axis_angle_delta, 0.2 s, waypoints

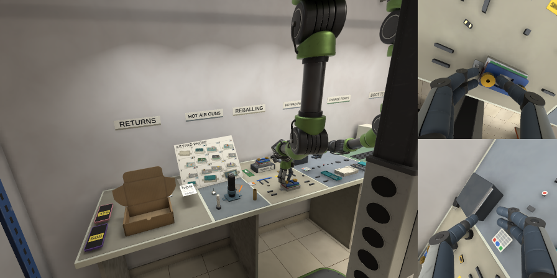R 532 -299 893, 75 -13 -65, -55 -67 -50, 32, tips 0 -25 145, 12 24 146, -12 24 146. L 381 37 833, -1 1 -100, 32 -95 -2, 30, tips 0 24 145, 12 -23 147, -12 -23 147. Base. Camera -428 755 1411, 91 -30 -28, -32 -94 -7

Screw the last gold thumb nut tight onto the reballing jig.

right position: 0.0 0.0 0.0; gripper: 3.2; thumb: 0.0 0.1 0.0; index: 0.0 0.0 0.0; middle: 0.0 0.0 0.0
left position: 0.1 -0.1 0.0; rotation: -0.02 -0.04 1.00 23.0; gripper: 2.5; thumb: 0.0 -0.5 0.0; index: 0.0 0.5 0.0; middle: 0.0 0.5 0.0
base: 0.0 0.0 0.0
